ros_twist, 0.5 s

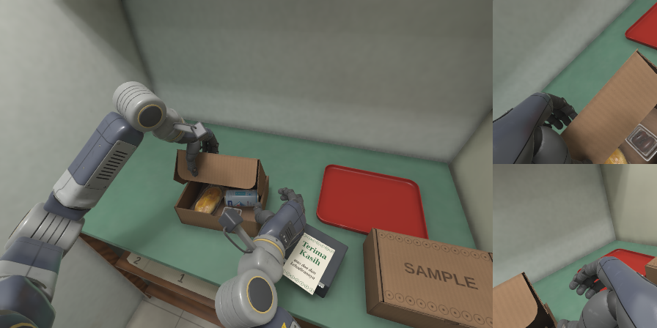R 488 75 986, 70 51 -50, 67 -71 21, 45, tips 16 14 124, 21 74 126, 4 73 125, -12 75 122, -28 73 110. L 529 275 1004, -7 1 -100, -99 10 7, 60, tips 15 -10 124, 21 -85 125, 4 -84 125, -12 -85 122, -28 -87 109. Base. Camera 180 -17 1411, 65 31 -69, 38 -92 -6

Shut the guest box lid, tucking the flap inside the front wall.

right_twist: {linear: {x: 0.019, y: -0.085, z: 0.044}, angular: {x: -0.67, y: 0.58, z: 0.25}}
right_gripper: {position: 0.044}
right_thumb: {thumb_x: -0.001, thumb_y: 0.007, thumb_z: 0.001}
right_index: {index_x: 0.000, index_y: 0.000, index_z: -0.002}
right_middle: {middle_x: 0.000, middle_y: 0.000, middle_z: 0.000}
right_ring: {ring_x: 0.000, ring_y: 0.000, ring_z: 0.000}
right_little: {little_x: 0.000, little_y: 0.005, little_z: 0.000}
left_twist: {linear: {x: -0.024, y: 0.003, z: -0.020}, angular: {x: -0.02, y: -0.18, z: 0.00}}
left_gripper: {position: 0.058}
left_thumb: {thumb_x: 0.000, thumb_y: 0.000, thumb_z: 0.000}
left_index: {index_x: 0.000, index_y: 0.002, index_z: -0.001}
left_middle: {middle_x: 0.000, middle_y: 0.000, middle_z: 0.000}
left_ring: {ring_x: 0.000, ring_y: 0.000, ring_z: 0.000}
left_little: {little_x: 0.000, little_y: 0.000, little_z: 0.000}
cmd_vel: {linear: {x: 0.000, y: 0.000}, angular: {z: 0.000}}
